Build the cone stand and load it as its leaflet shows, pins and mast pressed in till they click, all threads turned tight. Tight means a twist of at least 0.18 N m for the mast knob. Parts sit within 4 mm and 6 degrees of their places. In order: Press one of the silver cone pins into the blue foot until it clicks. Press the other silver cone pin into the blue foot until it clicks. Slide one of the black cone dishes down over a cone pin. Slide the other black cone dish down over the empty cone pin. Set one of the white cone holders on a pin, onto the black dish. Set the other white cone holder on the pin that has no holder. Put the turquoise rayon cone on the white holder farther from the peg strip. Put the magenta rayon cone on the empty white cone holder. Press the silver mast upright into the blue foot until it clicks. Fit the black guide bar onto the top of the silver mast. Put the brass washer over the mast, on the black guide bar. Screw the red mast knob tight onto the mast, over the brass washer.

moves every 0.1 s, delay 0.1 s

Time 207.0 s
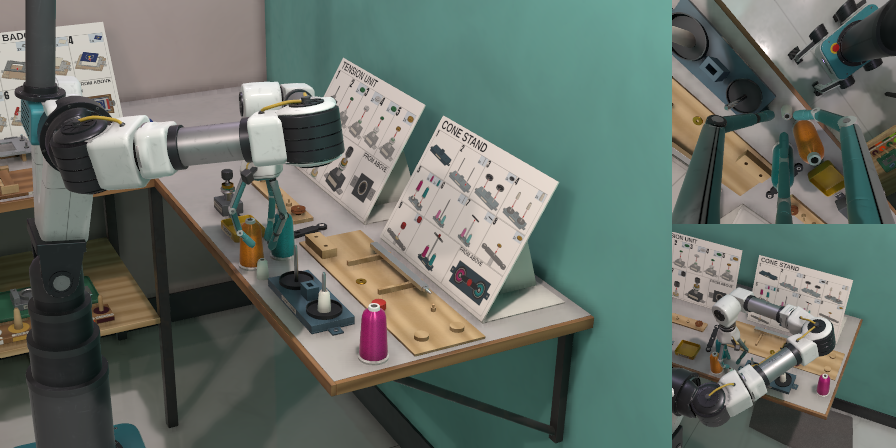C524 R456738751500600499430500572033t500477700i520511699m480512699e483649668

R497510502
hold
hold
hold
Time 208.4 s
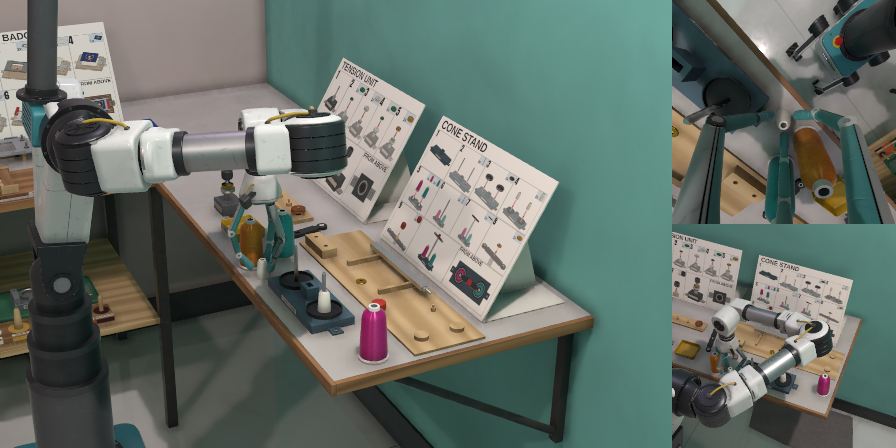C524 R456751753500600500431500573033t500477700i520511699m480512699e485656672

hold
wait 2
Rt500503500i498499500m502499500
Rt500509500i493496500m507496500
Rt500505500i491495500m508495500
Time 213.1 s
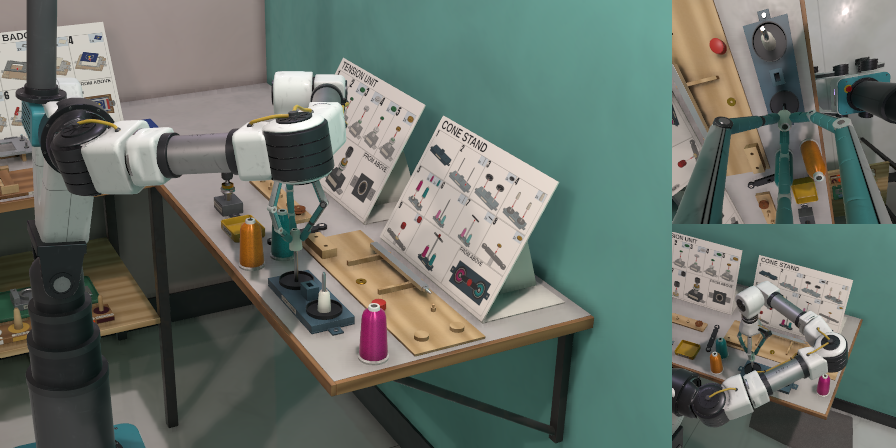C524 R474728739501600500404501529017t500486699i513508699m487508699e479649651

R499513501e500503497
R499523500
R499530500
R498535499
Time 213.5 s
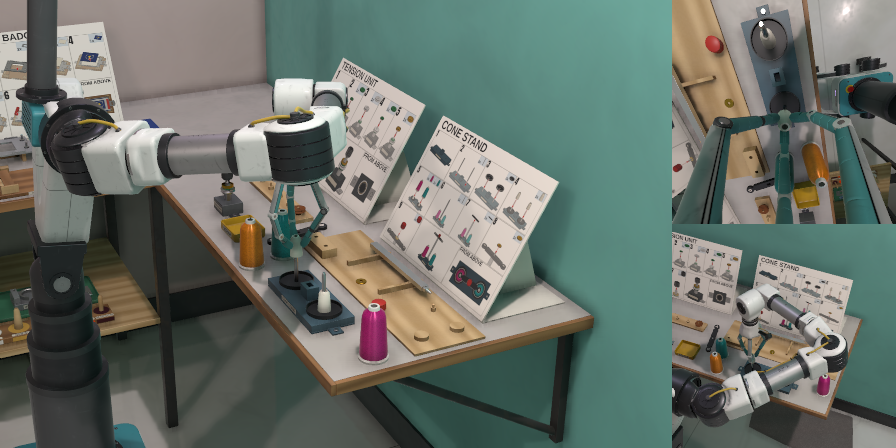C524 R474733739501600500404501529017t500486699i513508699m487508699e479649651

R499536500
R499529500
R498521500
R498512500
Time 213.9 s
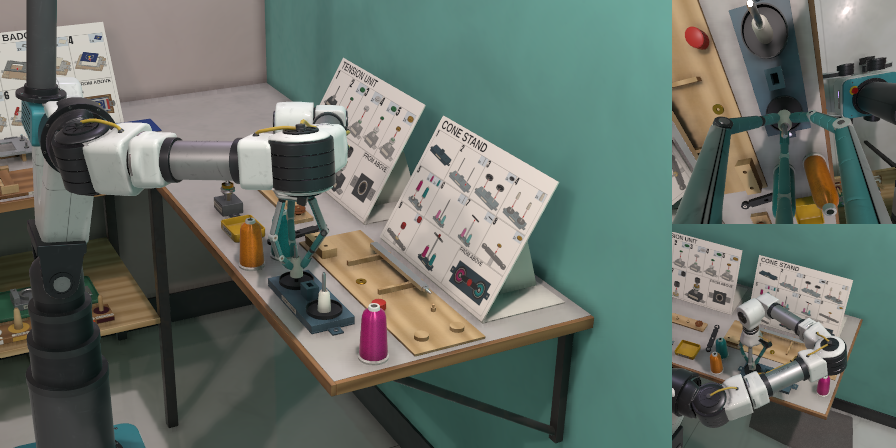C524 R474744739501600500404501529017t500486699i513508699m487508699e480655652

hold
hold
hold
hold
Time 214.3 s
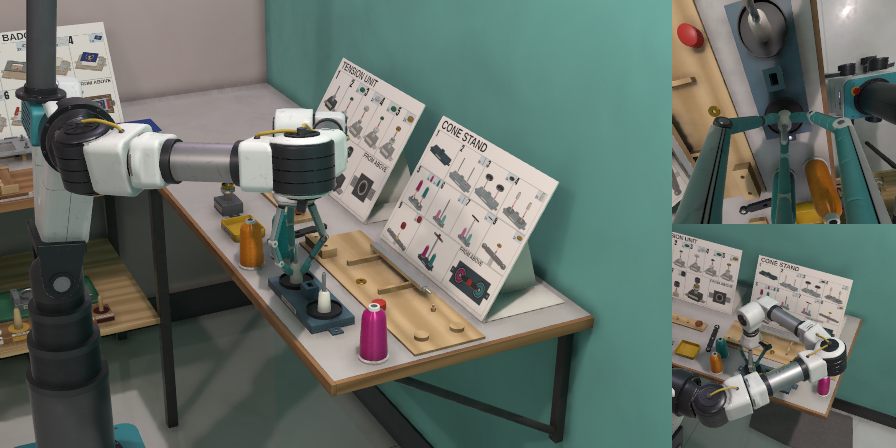C524 R474746738501600500404501529017t500486699i513508699m487508699e480656652

Rt500508498i487493495m513494496
Rt500504499i493497498m507497498
Rt500500499i500500501m500499500
R499498500t500499500i501500500m499500500
Rt500499500i501501500m499501500
R499493501t500498500i502501499m498501500
R499486501t500498500m498502500
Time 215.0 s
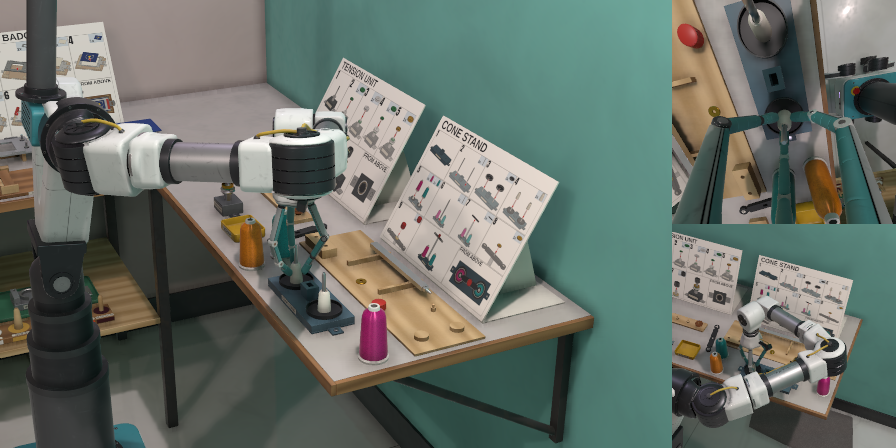C524 R474746738501600500404501529021t500484699i515509699m485509699e480656652

R499475501t500491500i507504500m493504500
R499463500t500486500i512506500m488506500
R498459504500499500500t500486500i512507500m488506500e497482498
R496460513500497500500i508504500e500482508
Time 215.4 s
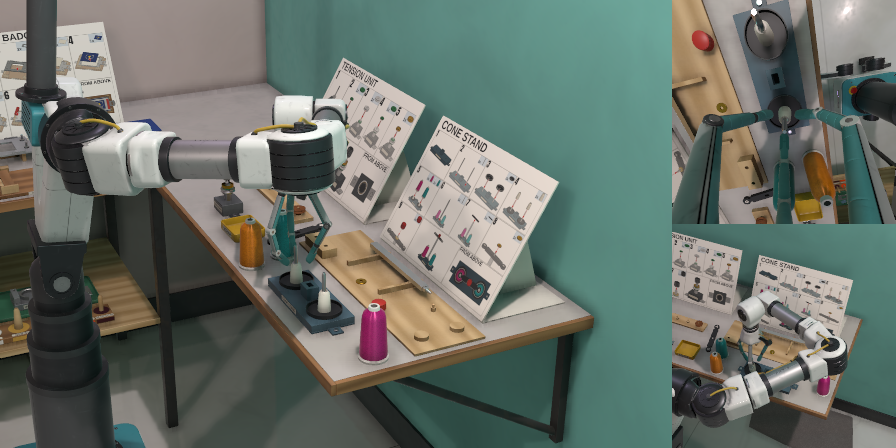C524 R474738738501600500404501529044t500471699i524514699m476514699e480654651

R493467527500493501500e505484525
R489473545500488501500t500499500e509485542
R486478559500484501500
R483482569500481500500
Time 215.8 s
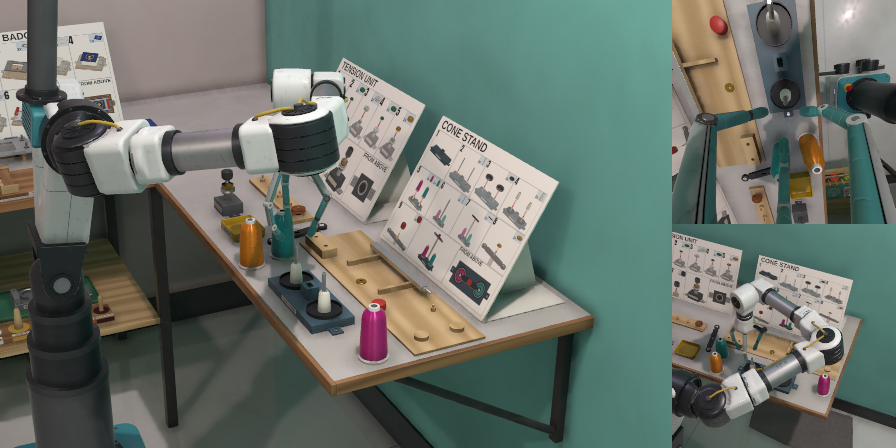C524 R472728748500600500402500521055t500466699i530517699m471517699e481648658

R482488571500481500500
R483493569500481500500
R485500558501484500500
R489506541501489500500
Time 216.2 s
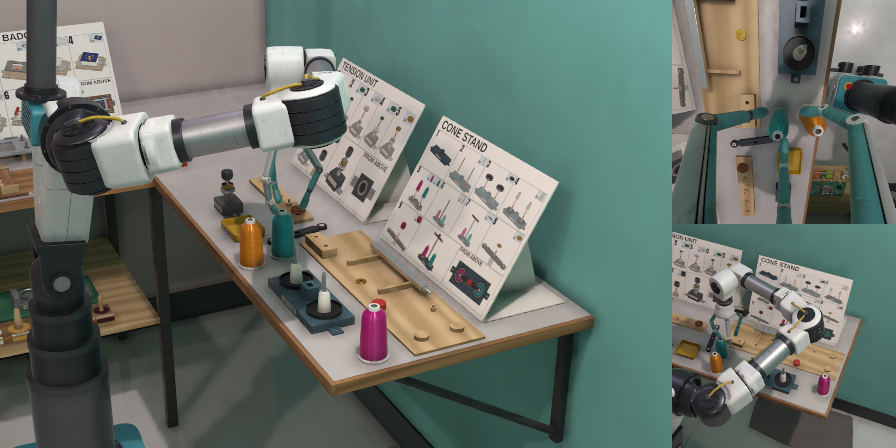C524 R468724767500600499400500503055t500466699i530517699m471517699e483645681

R493508525501494500500
R496506512
hold
hold
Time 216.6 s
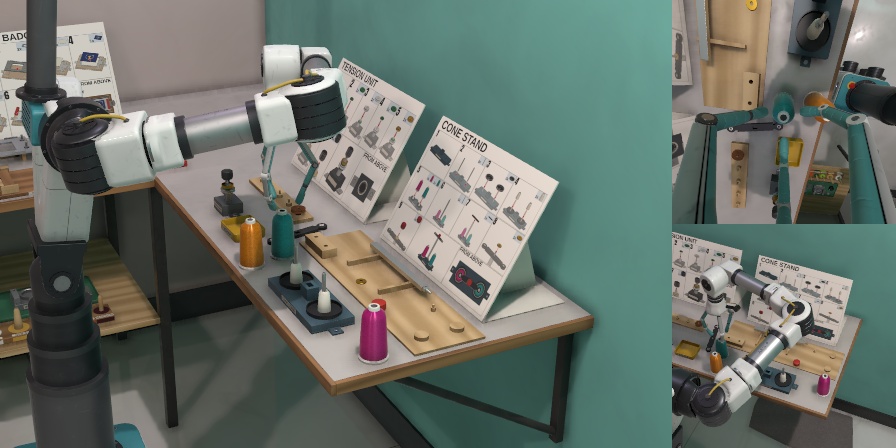C524 R465726778499600500400499493055t500466699i530517699m471517699e483647691

hold
hold
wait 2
R499506500500499499500
R499514500
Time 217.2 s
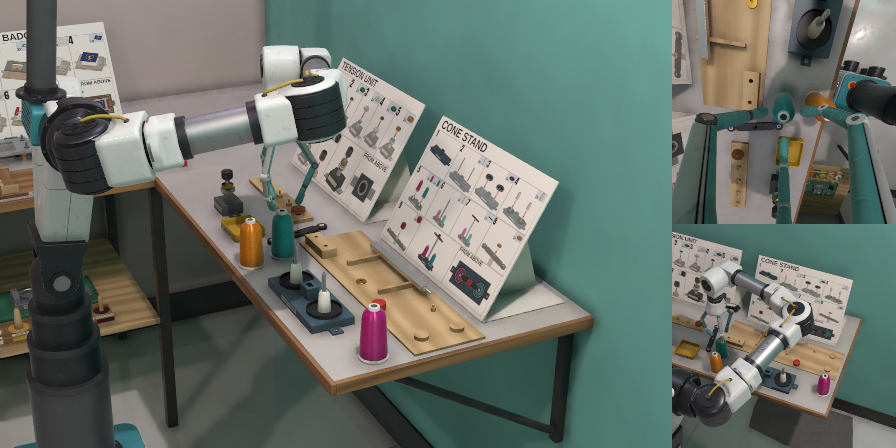C524 R465727778499600500400499492055t500466699i530517699m471517699e483647691

R499525500
R499533501
R499533501
R499527501e502512501
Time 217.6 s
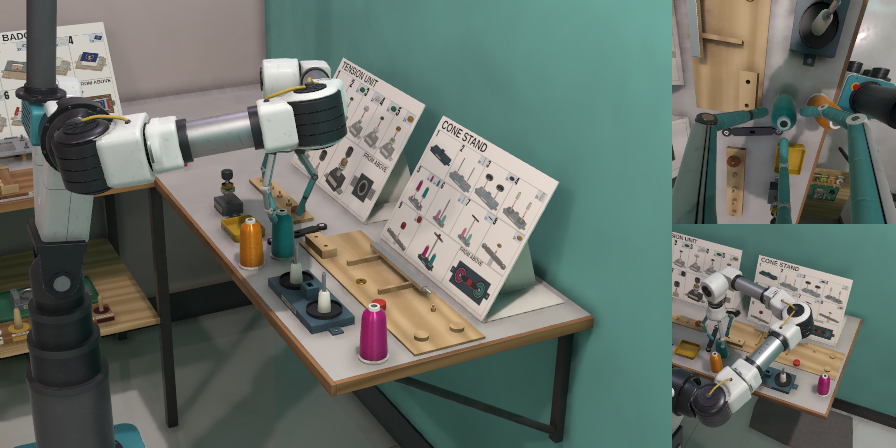C524 R465735778500600500400500492055t500466699i530517699m471517699e484650692

R499516500
hold
hold
hold
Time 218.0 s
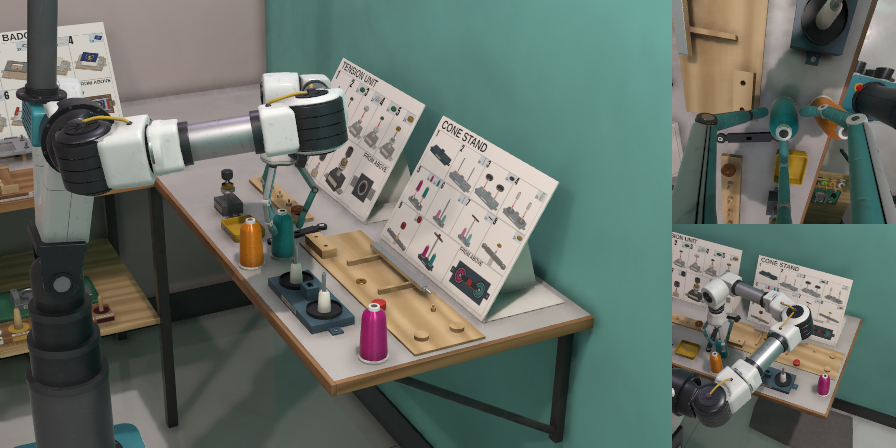C524 R465740778500600500400500492055t500466699i530517699m471517699e484653693

hold
Rt500505500i496498500m505497500
Rt500510500i491495500m509494500
Rt500502500i497498500m504498500
Rt500506499i492495498m508495498
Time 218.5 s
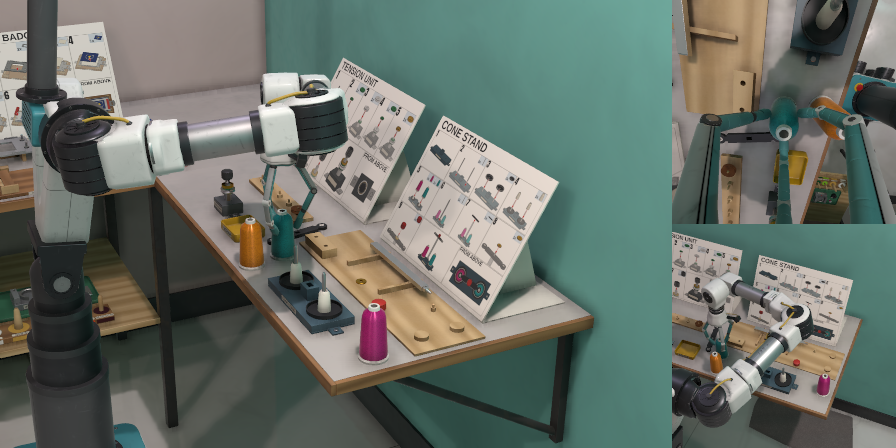C524 R465740778500600500400500492043t500472699i525514699m476514700e484653693

Rt500507498i491495497m510494497
Rt500509498i489494497m511494497
hold
hold
R499491500
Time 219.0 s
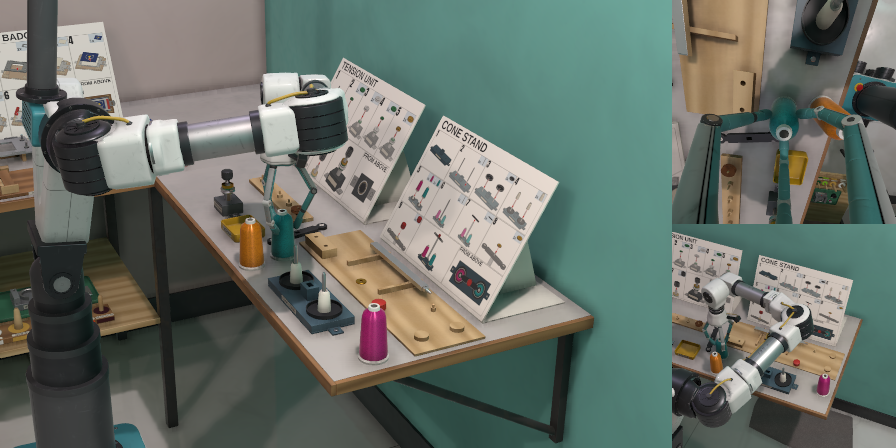C524 R465740778500600500400500492041t500473699i524513699m477513699e484653693

R499481499
R500465495
R502452487
R507445474
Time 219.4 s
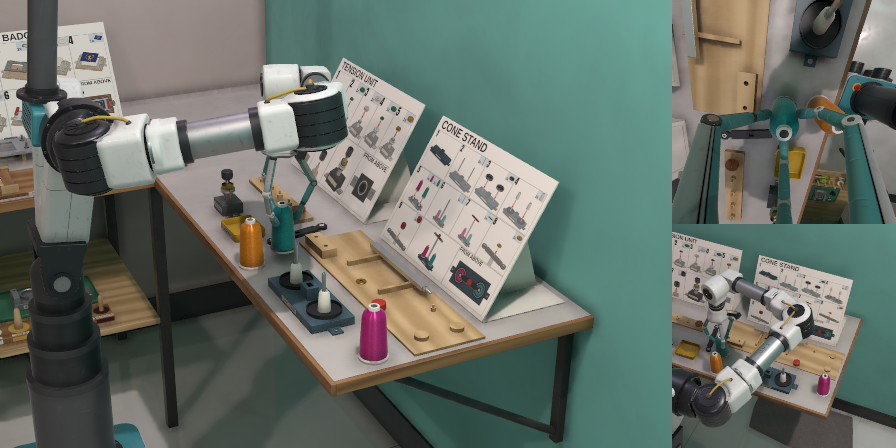C524 R465734777500600500400500492041t500473699i524513699m477514699e484651692

R512444459
R516453445
R520462436
R521472431e488495427
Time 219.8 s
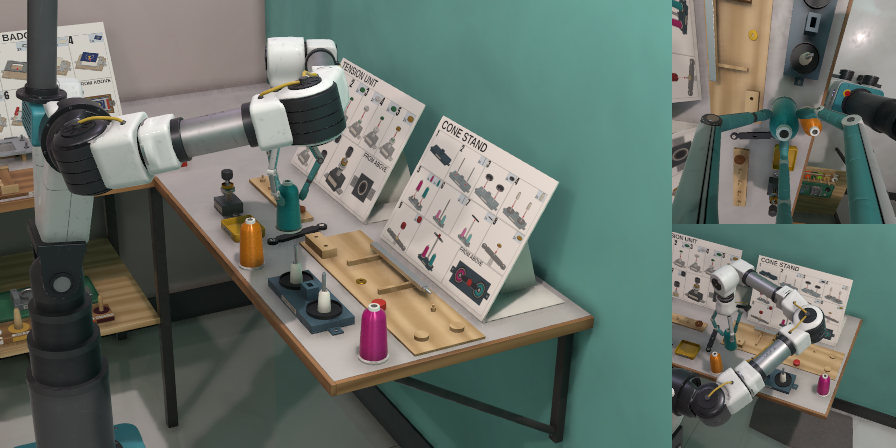C524 R470717764500600501400500492041t500473699i524513699m477514699e483643678

R522479428e484499426
R522483427e480503426
R522485426e476508428
R523487426e472510429
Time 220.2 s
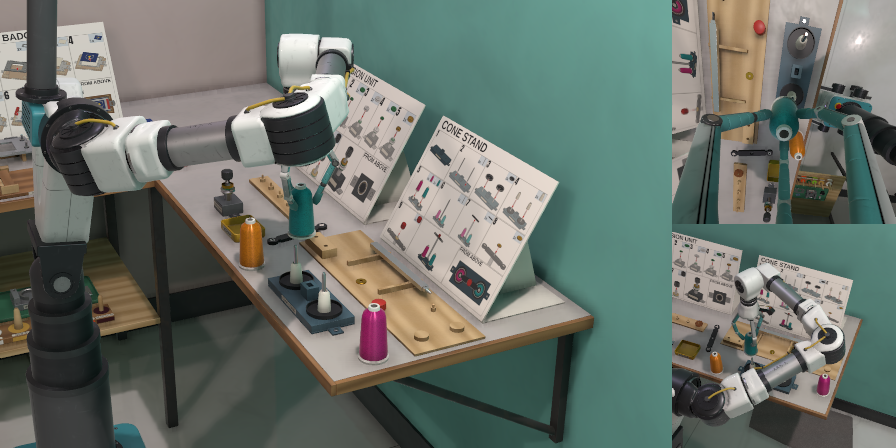C524 R478711741500600501400500492041t500473699i524513699m477514699e479642654

R522490427
R520498432
R517507441
R512522458
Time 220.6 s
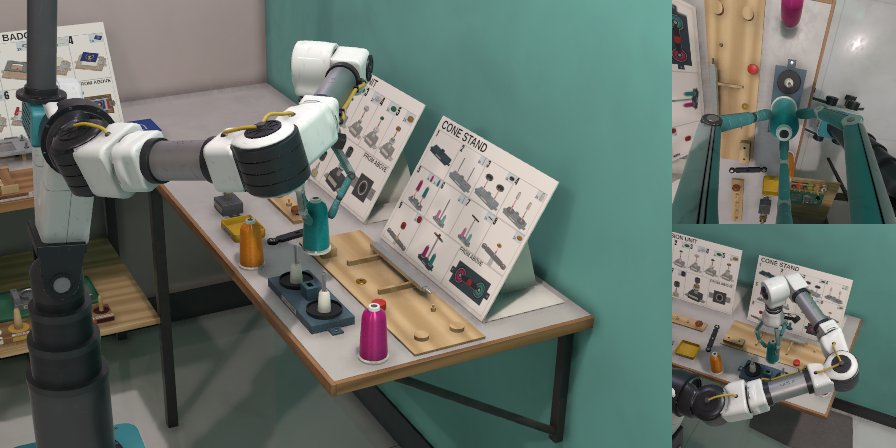C524 R485709717500600501400500492041t500473699i524513699m477514699e470646633

R507535475
R503548489
R501555496i490495498e497519492
R499550499e498516494
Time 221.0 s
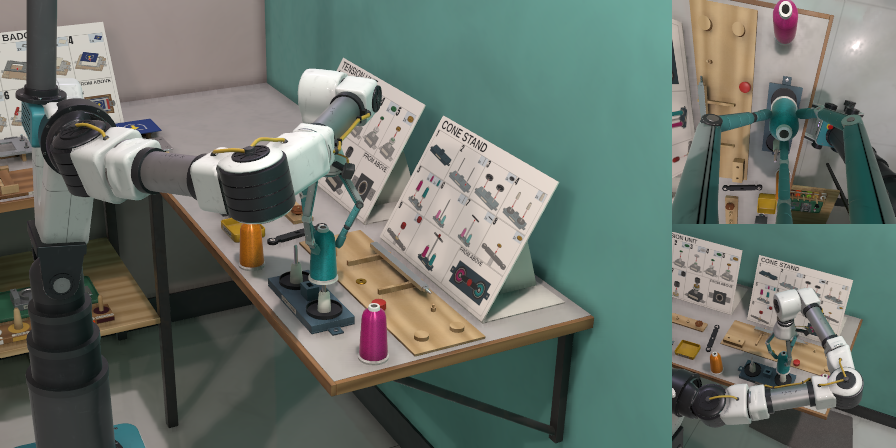C524 R488721709500600500400500492041t500473699i524513699m477514699e465653624

R499540500e499511497
R498527501
R498518501
hold
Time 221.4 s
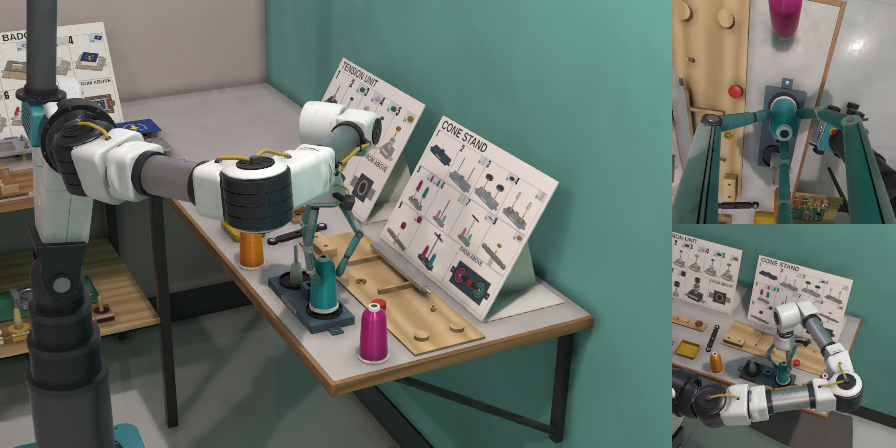C524 R488734708500600500400500492041t500473699i524514699m477514699e465656623

R499503501
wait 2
Rt500503500i495498499m505497499
Rt500499500i500499500m500499500
R499498501i501500500m499500500
R499496501t500499500i501501500m499501500
R499490500t500498500i502501500m498501500
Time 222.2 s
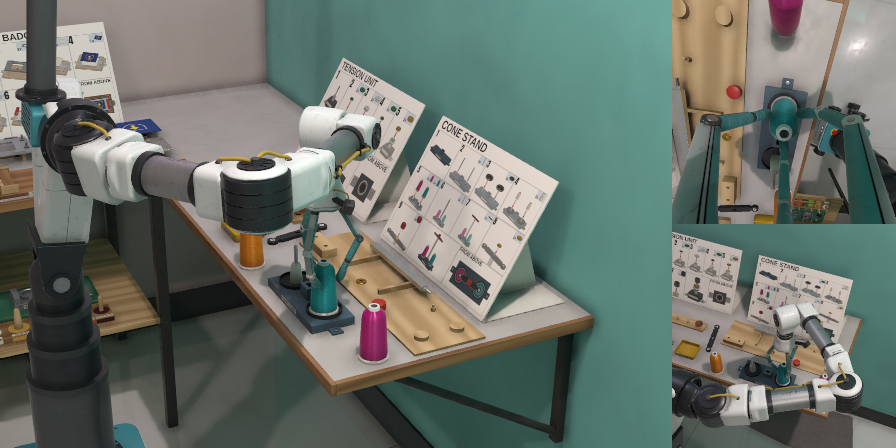C524 R488735709500600500400500492043t500472699i525514699m476514699e465657623

R499483500t500497500i502501500m498501500
R499472500t500496500i504502500m495503500
R500464498t500497500m496502500
R506463489t500498500
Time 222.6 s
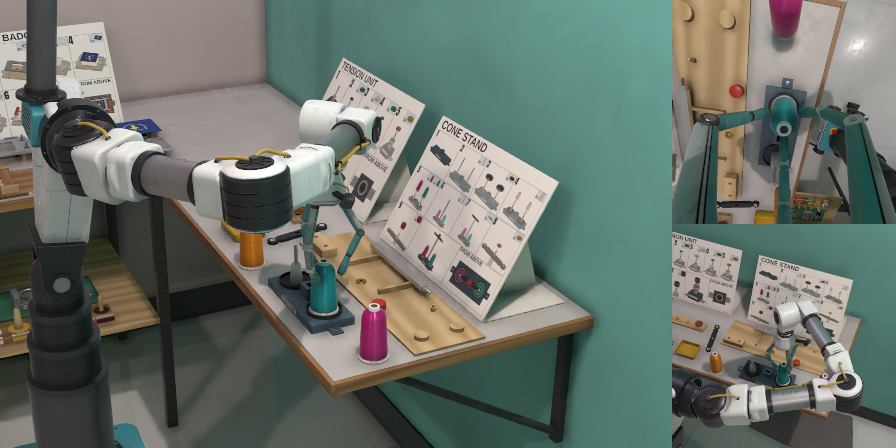C524 R488731708500600500400500492050t500468699i528516699m473516700e465656623

R513468478
R523478464t500499500
R530488453
R536496444e476507474
